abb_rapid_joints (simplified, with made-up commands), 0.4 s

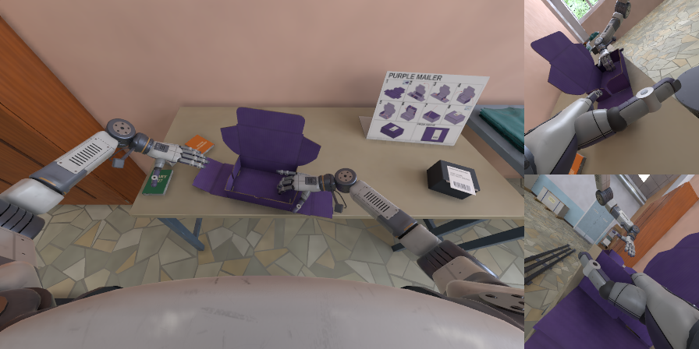R joints 21 40 -41 88 112 -52 -86, 472 -104 778, 10 49 -86, 8 86 50, 8, tips 108 60 59, 20 81 125, 2 83 126, -13 77 121, -38 129 77. L joints 49 57 -56 77 113 -74 -81, 528 313 858, 0 -11 -99, -5 99 -11, 96, tips 123 -18 42, 27 -144 97, 4 -156 99, -18 -145 97, -38 -123 85. Torso joints 701. Base. Head 0 54. Camera 119 1 1403, 59 0 -81, 0 -100 0
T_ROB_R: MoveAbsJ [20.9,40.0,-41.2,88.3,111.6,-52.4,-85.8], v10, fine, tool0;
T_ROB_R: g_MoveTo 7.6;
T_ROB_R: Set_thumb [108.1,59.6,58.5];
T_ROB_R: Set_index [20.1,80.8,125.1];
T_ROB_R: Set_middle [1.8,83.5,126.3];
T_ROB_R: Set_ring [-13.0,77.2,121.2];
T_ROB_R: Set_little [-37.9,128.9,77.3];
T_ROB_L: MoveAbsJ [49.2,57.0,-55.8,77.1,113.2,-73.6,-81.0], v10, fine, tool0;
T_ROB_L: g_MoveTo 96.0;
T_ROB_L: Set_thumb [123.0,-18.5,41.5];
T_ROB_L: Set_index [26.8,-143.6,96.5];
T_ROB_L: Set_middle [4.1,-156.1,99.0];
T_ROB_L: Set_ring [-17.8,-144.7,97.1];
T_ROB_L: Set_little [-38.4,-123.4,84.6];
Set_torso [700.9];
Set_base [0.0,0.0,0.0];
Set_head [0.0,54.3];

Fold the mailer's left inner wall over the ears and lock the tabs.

T_ROB_R: MoveAbsJ [21.3,39.6,-42.3,87.0,110.0,-52.0,-85.0], v30, fine, tool0;
T_ROB_R: g_MoveTo 0.0;
T_ROB_R: Set_index [20.5,78.0,125.1];
T_ROB_R: Set_middle [1.6,71.6,125.6];
T_ROB_R: Set_little [-37.8,129.0,77.3];
T_ROB_L: MoveAbsJ [49.5,54.2,-54.7,66.1,114.9,-79.6,-91.6], v150, fine, tool0;
T_ROB_L: Set_index [26.8,-143.6,96.6];
T_ROB_L: Set_middle [4.0,-156.3,99.1];
T_ROB_L: Set_ring [-17.8,-144.8,97.0];
T_ROB_L: Set_little [-38.8,-123.1,84.7];
Set_torso [700.1];
Set_head [-0.2,54.3];
